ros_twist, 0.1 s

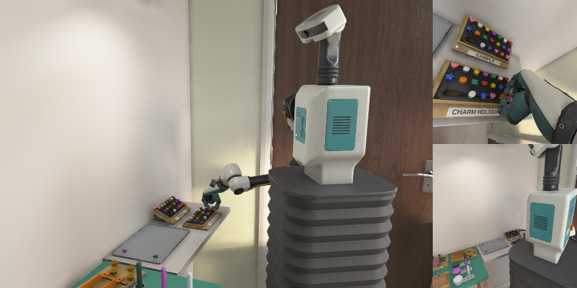R 321 -422 855, 3 -3 -100, 67 -74 4, 2, tips 18 33 107, 18 57 108, 6 43 70, -10 41 62, -21 40 56. Base. Camera 451 1013 1445, -11 -98 -19, -99 11 0

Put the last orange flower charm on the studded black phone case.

twist: {linear: {x: -0.001, y: -0.001, z: -0.004}, angular: {x: 0.00, y: 0.00, z: 0.00}}
gripper: {position: 0.001}
thumb: {thumb_x: 0.000, thumb_y: 0.000, thumb_z: 0.000}
index: {index_x: 0.000, index_y: 0.000, index_z: 0.000}
middle: {middle_x: 0.000, middle_y: 0.000, middle_z: 0.000}
ring: {ring_x: 0.000, ring_y: 0.000, ring_z: 0.000}
little: {little_x: 0.000, little_y: 0.000, little_z: 0.000}
cmd_vel: {linear: {x: 0.000, y: 0.000}, angular: {z: 0.00}}
